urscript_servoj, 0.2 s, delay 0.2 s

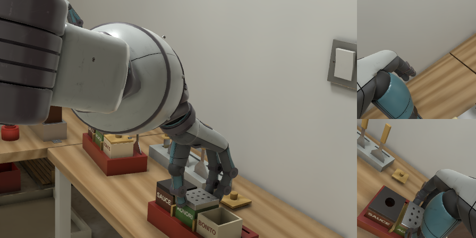R joints 126 68 -116 119 53 -49 57, 684 -293 95, 2 -1 -100, 98 18 2, 52, tips 22 22 153, 30 94 155, 6 94 155. L joints 36 70 13 119 68 -87 23, 601 501 264, 0 0 -100, -100 0 0, 119, tips 21 14 152, 30 -130 154, 6 -130 154. Torso joints 458. Base. Camera 221 -1101 516, 43 85 -29, 90 -43 7
servoj([2.2002, 1.1838, -2.0163, 2.0846, 0.9221, -0.8596, 0.9995]) # right
rq_move(144) # right
set_thumb([0.022, 0.022, 0.153]) # right
set_index([0.030, 0.094, 0.155]) # right
set_middle([0.006, 0.094, 0.155]) # right
servoj([0.6258, 1.2264, 0.2345, 2.0840, 1.1809, -1.5124, 0.4059]) # left
rq_move(0) # left
set_thumb([0.021, 0.014, 0.152]) # left
set_index([0.030, -0.130, 0.154]) # left
set_middle([0.006, -0.130, 0.154]) # left
set_torso([0.458])
set_base([0.000, 0.000, 0.0000])

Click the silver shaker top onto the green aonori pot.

servoj([2.2078, 1.1925, -2.0064, 2.0939, 0.9369, -0.8716, 0.9864]) # right
rq_move(176) # right
set_thumb([0.025, 0.054, 0.145]) # right
set_index([0.030, 0.073, 0.150]) # right
set_middle([0.006, 0.082, 0.152]) # right
servoj([0.6255, 1.2268, 0.2377, 2.0846, 1.1820, -1.5135, 0.4058]) # left
set_base([0.000, 0.000, 0.0001])
